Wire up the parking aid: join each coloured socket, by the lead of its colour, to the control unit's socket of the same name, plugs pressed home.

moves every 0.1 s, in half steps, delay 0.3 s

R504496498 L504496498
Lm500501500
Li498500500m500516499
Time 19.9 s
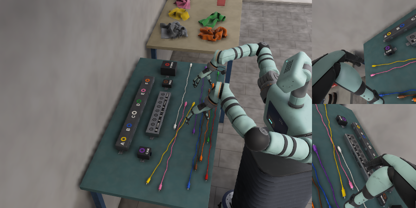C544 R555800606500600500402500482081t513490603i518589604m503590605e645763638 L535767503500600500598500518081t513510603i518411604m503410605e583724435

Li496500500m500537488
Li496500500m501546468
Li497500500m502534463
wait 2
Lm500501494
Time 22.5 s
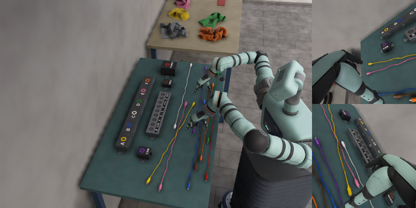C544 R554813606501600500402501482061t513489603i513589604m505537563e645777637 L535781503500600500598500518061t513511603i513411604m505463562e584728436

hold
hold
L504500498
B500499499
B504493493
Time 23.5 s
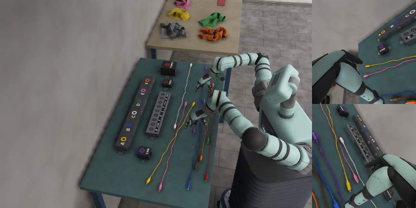C544 R556814612500600501401500486061t513489603i513589604m505537563e646782640 L533782510500600501599500514061t513511603i513411604m505463562e581729442

B526444443
B526443442
R506494498501500502500 B525445444
B523450448
B520457455
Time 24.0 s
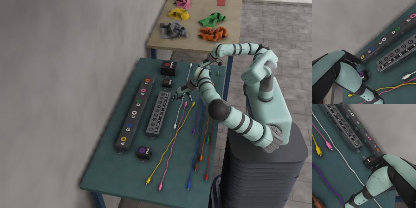C544 R562815657501600500400501506061t513489603i513589604m505537563e656782663 L519783561500600500600500494061t513511603i513411604m505463562e555729481

B516465464
B512476475
R503494490 B507488487
hold
hold
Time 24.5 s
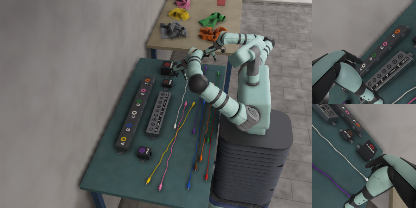C544 R575815693500600500403500523061t513489603i513589604m505537563e670782683 L517783606500600499597500477061t513511603i513411604m505463562e537729522

hold
hold
hold
hold
hold
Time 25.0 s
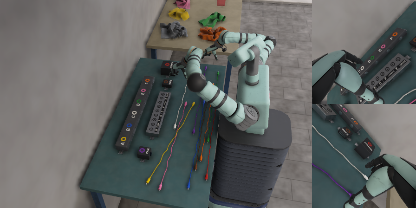C544 R577815694500600501403500524061t513489603i513589604m505537563e672782685 L517782607500600500597500476061t513511603i513411604m505463562e535729527

R501494493
hold
hold
E508500
E532499
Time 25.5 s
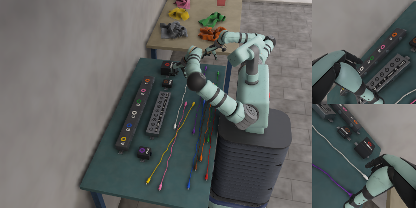C544 R577815695500600500403500524061t513489603i513589604m505537563e672782686 L517783608500600500597500476061t513511603i513411604m505463562e535729528

E564498
E594498
E611497
E610497
E590498
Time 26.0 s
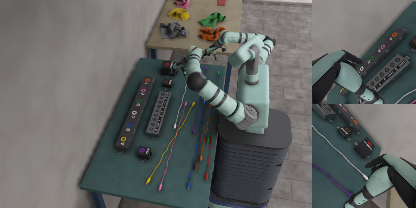C544 R577815695500600500403500524061t513489603i513589604m505537563e672782686 L517783609500600500597500476061t513511603i513411604m505463562e535729528

E556499
hold
hold
hold
hold
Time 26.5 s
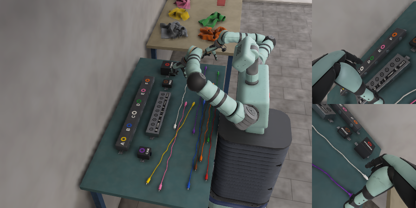C544 R577815695500600500403500524061t513489603i513589604m505537563e672782686 L517783609500600500597500476061t513511603i513411604m505463562e535729528

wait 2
R493502506506500499500t500503501i500498501 L501512487496500501500t500497501i500502501
R485508514510500498500t500508501i500493501 L498530476490500502500t500492501i500508501
R477514522514500499500t500510498i500489497 L495546464487500505500t500490498i500511497
R470518528518500498500t500512492i500488491 L495556456483500506500t500488492i500512491
R463522534522500497500t500511487i500491488 L494566450479500505500t500489487i500508488
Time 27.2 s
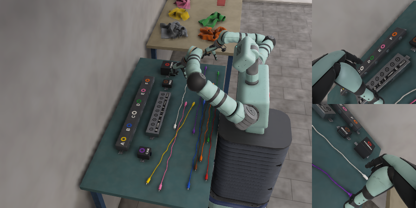C544 R576816695501600502403500524060t513490603i513588604m505537563e671782686 L517784608500600498597500476060t513510603i513412604m505463562e535729528

R460526537526500496500t500510489i500492489 L493572446477500506500t500490489i500508489
R457528542526502496500t500511493i500490494 L495576446477500506500t500489493i500510494
R457528542526502496500t501510497i501490497 L494576444477500508500t501490497i501510497
R457530542528500495500t501506499i501494499 L492574444477500508500t501494499i501506499
R456530540528500495500i501495500 L493574446477500506500i501505500
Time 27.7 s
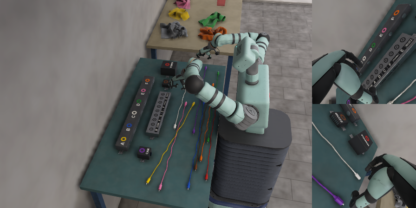C544 R567822705504598519403499524033t513508593i513570594m505537563e661778692 L514801595494598481597501476033t513492593i513430594m505463562e532732527

R460534537526500496500i501496500 L495576446477500506500i501504500
R465536533524500496500i500497500 L495576446477500508500i500503500e483544523
R472534530522500497500t500502500 L495572454479500507500t500498500
R479532522520500497500t500503500 L496568460481500507500t500497500
R486532512516500498500t500506498i501494498m500500499 L498558467484500504500t500494498i501506498m500500499
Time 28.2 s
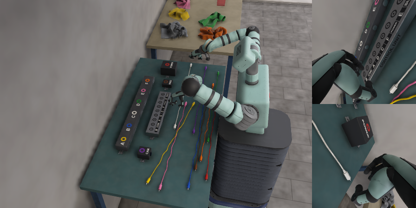C544 R555832718509590542403499524018t514517591i514559591m505537563e643767696 L512823580488591460597502475018t514483591i514441592m505463562e529739531

R491530506510500500500t500502500i500499500 L499548478488500503500t500498500i500501500m500500501
R495524505t500504499i500496499 L500538484t500496499i500504499m500500499
R497518503t500500501i499502501m500500501 L501528487t500500501i499497501m500500501
Ri500502501 L500512492500500500500i500498501
R501498496 L501502496
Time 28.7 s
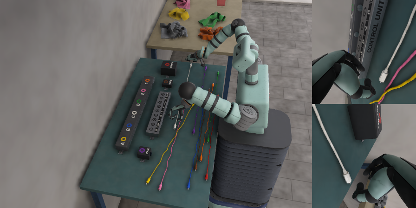C544 R549842724512582556403498524011t514522590i515555591m505536562e618752692 L510841570484582446597502475011t514478590i515445591m505463562e526750537

Rt500499500i500501500 Lt500501500i500499500
hold
hold
hold
R501494498 L501496498
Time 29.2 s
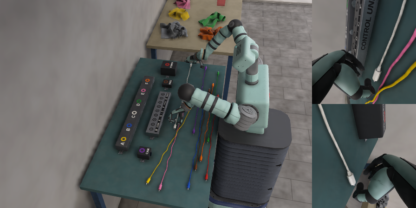C544 R548845725512582556403497524013t514522591i514557592m505536563e615753692 L510845568484582445597502475013t514478591i514443592m505464563e525753538

R503492497 L503494497
R503492497
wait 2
R501514498500498500500 L498516500
R501532496500496500500 L496534501
R499538496502496500500e457512492 L498538500
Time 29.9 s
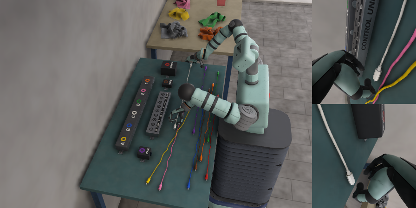C544 R548844725512582556403497524013t514522591i514557592m505536563e615752692 L510844568484582445597502475013t514478591i514443591m505464563e525753538

R500532498e461508491 L500532500
R501516498 L502518500500500502500
hold
hold
Lt502501501
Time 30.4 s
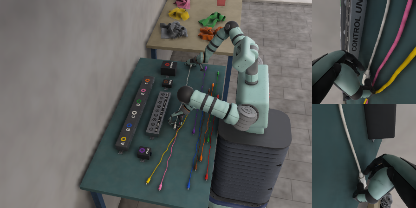C544 R548852724511582557402498522013t514522590i514557592m505536563e608755691 L509852569484582445597502475013t514478591i514443591m505464563e524760540

R501498498t501502500i500497500 Lt502499501i500503500
R501496498t502504500i501495500 L501498498t502496501i501505501
R501492496 L501496498
R501492498i501495500 Li501505500
R502494500t500502500i500495500 Li500506500
Ri500495500 Lt501498500i500506500
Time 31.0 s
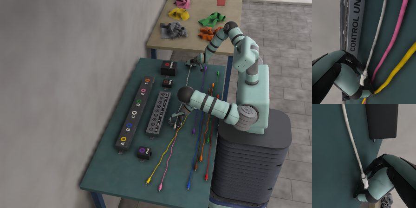C544 R548853724510582557402497522010t514523590i514556591m505536563e608755691 L510852569483582445597503475010t513477590i514444592m505464563e525760541

Rt500502500i501495500 Lt501497500i500505500
R501494498t500501499i501497498m500500499 Lt501498498i501504498m500500499
R501492498t501508496i502492495m500500498 L501496496t502491495i502510494m500500497
R501488498t501514492i502487491m500500497 L501490496t502485491i503515490
R501482496t502515492i502487491 L502484500m500500497
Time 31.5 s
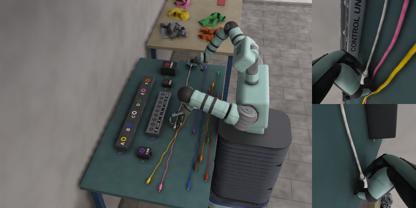C544 R548852724511582557402497522004t515526590i515550592m505536563e608755691 L510852569483582445597503475005t514474591i515451592m505464563e525760541

R500474494t502516492i502485490m500500497 L504476501t502490496i502510495m500500497
R502468491 L503470503t502494498i501507496
R500476494m501500497 L502478501m500500497
L502490500t501493497
Rm500500497 Lm500500497
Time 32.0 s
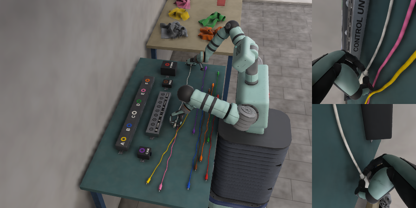C544 R548849724511582557402497522002t514528589i516549591m505536559e610753691 L510850570483582445597503475002t514473589i517452592m505463559e525757540

hold
hold
R503496497t503515492m500501498 Lm500499498
hold
hold
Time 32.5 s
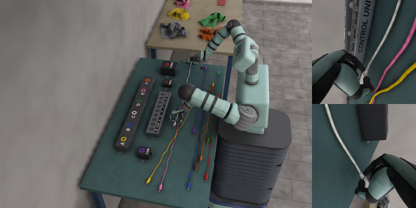C544 R548847723511582557402497522002t514528589i515549591m505536555e612752691 L510847570483582445597503475003t514473590i516452592m505463555e526756540

hold
L501498498
hold
hold
R497484486493498506500 L500486500504500499500
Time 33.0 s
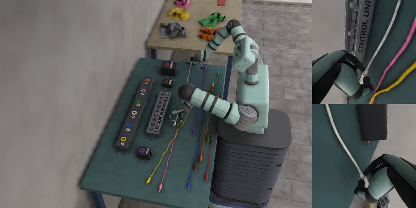C544 R548847723511582557402497522003t515528589i515549591m505537553e612752691 L510847570483582445597503475003t514473590i516452592m505462553e526755540

R494474475487498514500 L498472500508500500500
R492468467484498520500 L496462501516498498500
R490464461482496525500 L495458503522496497500
R487460458478494528500 L491454504526496498500
R486460458476494527500 L487452505529496499500
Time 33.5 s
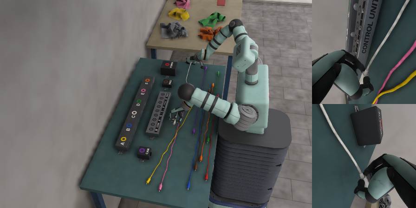C544 R546844720504586551403492521003t515528589i515549591m505537553e616752692 L509843571484584449597504475003t514473590i516452592m505462553e526753538

R485460456476494527500 L483454508528496497500
R487460456476492527500 L482456511528494497500
R486460454474492527500 L478458512528494497500
R486460452474490527500 L475462515528496497500
R486464450475490525500 L471468515528496497500
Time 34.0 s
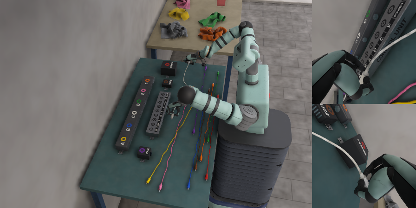C544 R541834708480593532406472520003t515528589i515548591m505537553e633758696 L506832574488595471598507481003t514473590i516452592m505462553e524746524

R485466446475490523500 L467474515529496499500
R484470442473490523500e511526503 L462478514529496499500
R485476438473488523500 L460482514528496497500
R486482435472488521500 L460486512528496497500t500492496i501508495
R485486432471488517500 L459490510529496499500
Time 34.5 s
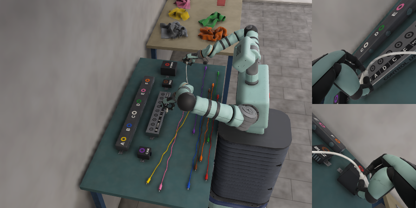C544 R536825693456590506413456521003t515528589i515548591m505537553e642767697 L498823579491600497599509487003t514473590i516452592m505462553e523746512

R485494423469488516500 L457494509529496499500t501490496i502510495
R484500418469488516500 L454496507528496497500t502489495i502511493
R482502412468486512500 L456496507528496497500t502487494i500512492
R481504408467486508500 L456498507529496499500t503486493i498513492
R477504407468488506500 L454498507529494499500t504485492i501515490
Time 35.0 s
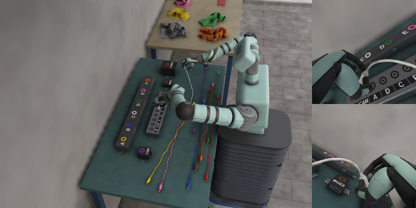C544 R530822673442578477419447526003t515528589i515548591m505537553e644781698 L486821584493597523599508493002t513473589i519453592m505462553e521752504

R471502406470488503500e443566494 L456498507529494499500
R463500408468488498500 L456498507531496499500
R456500412470488495500 L456500505531496499500
R446498416473490492500 L456500505528496497500
R441496420474490488500 L456500507528496497500
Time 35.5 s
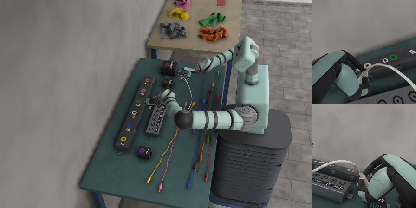C544 R523823647442563449419451532003t515528589i515548591m505537553e634802697 L473821588494588547600507500002t512472589i515452592m505462553e519761499

R438494423474490486500 L457500509529496499500
R434494424476492485500e398512472 L457500509529494499500
R434494426480492484500e399504467 L456502507529494499500
R434494426481492482500 L458506506529496499500
R432496426481494480500 L461512508528496497500
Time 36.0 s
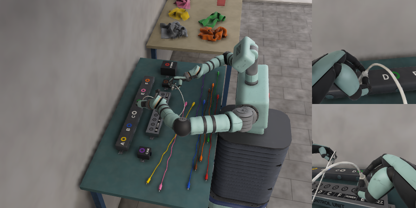C544 R507823623454552428412468534003t515528589i515548591m505537553e609814692 L460821591494572569600503505002t512472589i515452592m505462553e518772497

R433500430481496480500 L467514506526496498500
R441514438483498482500 L476518504520496499500
R454530449487500483500 L484520504515496501500
R472542470493500487500 L490526502t504487494i503514491
R486546487497502495500 L496530501t503491497i502510494
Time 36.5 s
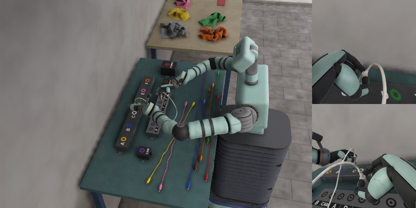C544 R489822602467544416406490532003t515528589i515548591m505537553e583815680 L449824594493553584600499509002t512472589i515452592m505462553e517784500

R495538497498502499500 L500528500t503494498i502508496
R500530502 L502520500
R502516501 L504510499i501508495
hold
hold
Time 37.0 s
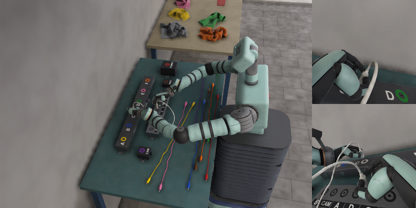C544 R483833596471541414405499532003t515528589i515548591m505537553e576819671 L446832594491549587599499511003t513473590i516452592m505462553e518794503

hold
hold
hold
R502498501 L504496501
hold
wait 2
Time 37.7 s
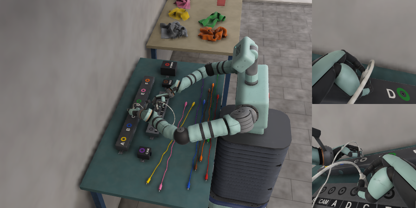C544 R483835596471541414405499532003t515528589i515548591m505537553e577821671 L446833594491549586599499511004t514473590i515452592m505462553e519795503

hold
R501502498500500506500 L502500500502500501500
R501508496500500510500 L501506498505500503500
R501510498 L501510498
R502510500 L502508500
R502510500 L504508499
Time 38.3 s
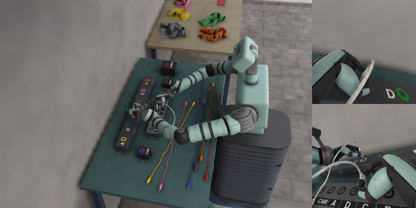C544 R483836596469540414405496532003t515528589i515548591m505537553e577822671 L446834595491548587599499511004t514473590i515452592m505462553e519796503

R502508500 L504510499t500492496i502508495
R502506500 Lt500490496i502510494
R500506500500500500500t500515493i503485490 Lt500489495i502511493
R500504500 Lt500487494i502513492
Lt500485493i502514491
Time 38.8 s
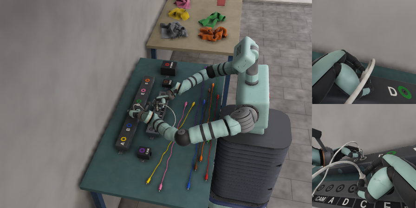C544 R483838596469540414405494532002t516528589i515549591m505537553e578824669 L446836594491547588599500511003t515473590i516452592m505462553e520799503

Lt501484492i502515490
Ri503484489
R499504502 L500506500t501483491i503516489
R499506502 L500508500
R499512502 L500512498
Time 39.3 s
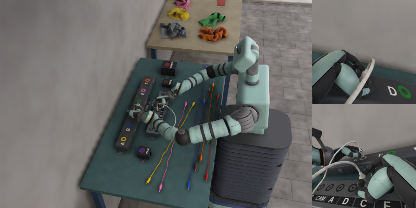C544 R483839596469540414405494532002t516528589i516549591m505537553e578824669 L446836594491547588599500511003t514473589i516453591m505462553e520799504

R500516500 L500518498
R500520500 L500522498500500500500
R498518500 L498522499t502484492
R498516500 L498522499
Rt500516492
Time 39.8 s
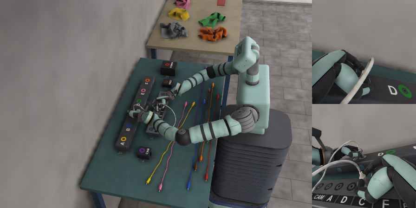C544 R483840596469540414405494532002t516528589i516549591m505537553e578825669 L446837595491547588599500511002t515472589i516452591m505462553e520800504

hold
hold
R500504500t500509496i502490495e500498502 L502504500t500491497i502510495
R502496500500500500500t500501500i500499500e501496504 L504496499t500499500i500501500
R501494498t500499500i499501500e500498502 L502496501502500500500t500501500i500499500
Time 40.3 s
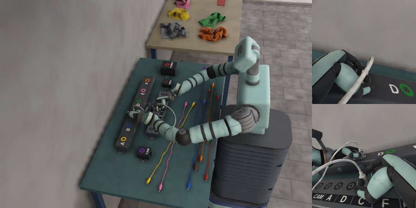C544 R483840596469539414405494532002t517529589i516549591m505537553e578825668 L446838595491547588599500510002t516472588i516453591m505462553e520801505

R503490497t500499500i498502500 L502492500t500501500i499499500
R504474501t499498500i499502500 L505474495t500502500i500498500e494476493
R506458507500500500500t500497501i500502500 L505452488498500500500t500503500i499498499e490456484
R510450514508500498500t499496500i499504500 L506438476492502502500t499506501i498493499m500501503e490434476
R513450517513502495500t499498500i499504500m500499504 L507432463484506504500t499503501m500500505e491410471
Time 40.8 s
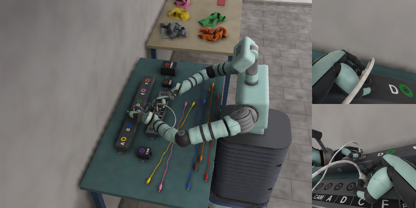C544 R483839596469540414405494532005t517526589i516551592m505537553e579824669 L446837594491547588599500511005t516474589i516450592m505462553e520801504

R512448524522502490500t498499500i499503500m500499506 L510426448474508504500t499500501i499496501m500500505
R514448530530502486500i499502500m500499506 L512428433468508506500m500500505
R515448533532504486500t499500501m500500505 L514440416467508506500m500500504
R517450535532504486500 L518456407464508505500t499500500m500500504
R519452534533504485500m500500502 L521472402464508505500
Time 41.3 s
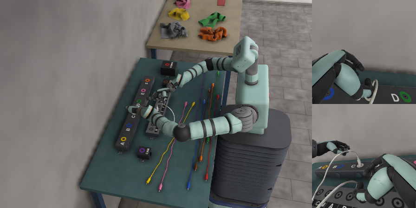C544 R485827602470552420405495532010t515523590i515555591m505536558e577813676 L447820584492559581600505506012t515478590i514444592m505463558e518781495

R525454533533502485500 L525486401465510507500e533418475
R535460526533502485500 L525494401465510507500
R547470521533504485500 L527498401464508505500e534456465
R555480513533504485500 L527500403464508505500e533484451
R561490503533504484500 L527502403465510507500e534498444
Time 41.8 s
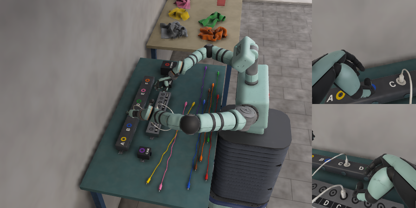C544 R490815612476577441406497534011t515523591i514556592m505536562e574791683 L452812558493581559599512496012t514477590i514444592m505463562e526753484

R562498499533504484500 L527502401465510507500e536500446
R559506498533502486500 L527500401464508505500e537498452
R559514496533502485500 L526500405464508505500e537506452
R557520496533504484500 L526500405465510507500e539512451
R555524497533504484500 L525500403465508507500
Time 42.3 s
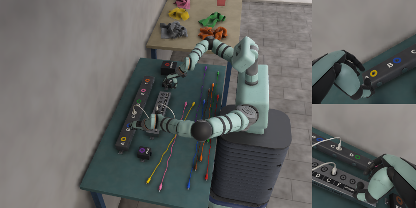C544 R506813615486594470407498537011t515523591i514556592m505536562e574776684 L458813529491595530598515484012t514477590i514444592m505463562e537747469

R555528497533504484500 L523500404465508507500
R552532495533504484500 L525500403465508507500
R550536496533504484500 L526502405466508504500
R549536496533504485500 L524506405466508504500
R549536496533502485500 L523518410465508507500
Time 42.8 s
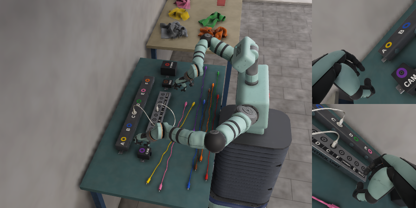C544 R521819616499600501408499540011t515523591i514556592m505536562e568768678 L464814501485599499595514472012t514477590i514444592m505463562e549749455

R547540499533502484500 L521544427465508507500
R545542499531504484500 L518570446467508506500
R539544499532504486500 L510582473468506506500
R535544500532504486500e464488412 L505580495470506505500
R527540501526504487500e472494422 L503570503477506506500
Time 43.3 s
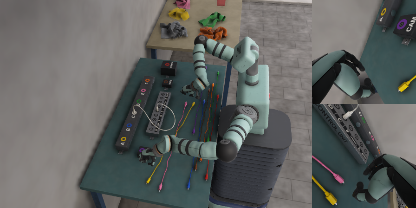C544 R535830616513594532409498542011t515523591i514556592m505536562e557761663 L470822477478592469592508460012t514477590i514444592m505463562e560754447

R518532500518502491500e481498439 L505556505483504504500
R516528500509502496500e488500453 L505540505490502502500
R515526501 L505528503
R508514500 L502512501
L502504501
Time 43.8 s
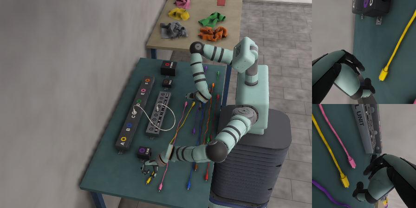C544 R542841617524582553411497545011t515523591i514556592m505536562e549758642 L471842474473582450589502455012t514477590i514444592m505463562e551759450

hold
R502498501
hold
hold
R504514501498498500500 L504512501500504500500
R504532501498496500500 L506528500498506500500
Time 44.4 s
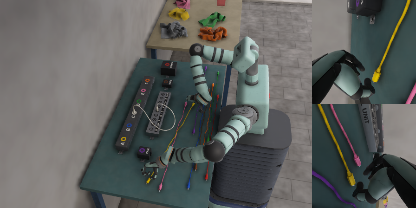C544 R543844617524582553411497545011t515523591i514556592m505536562e548759638 L471845474472582450589502455012t514477590i514444592m505463562e549760451

R504538501 L504532501
R502532501 L502528501
R502516501 L504514501
hold
L504498501
